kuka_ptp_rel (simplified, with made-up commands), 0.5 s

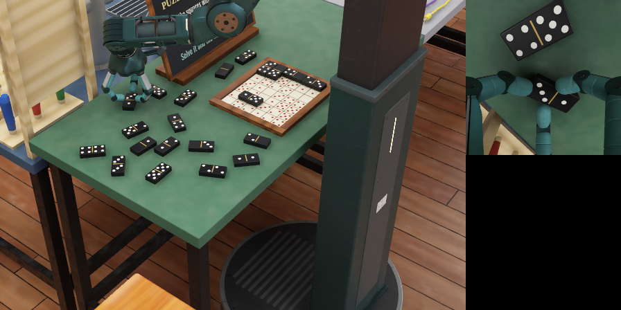R joints -35 24 59 -40 -86 -84, 471 187 10, 1 0 -100, -54 84 0, 32, tips 0 -23 137, 21 12 139, -22 13 139. Torso joints 766. Base. Camera -736 1297 1168, 47 -60 -64, -79 -62 0

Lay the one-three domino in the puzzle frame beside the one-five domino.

PTP_REL {A1 -0.01, A2 -1.23, A3 7.79, A4 0.09, A5 -5.01, A6 -4.22}
GRIP(18.1)
SET_middle({middle_x 1.1, middle_y -0.5, middle_z -0.4})
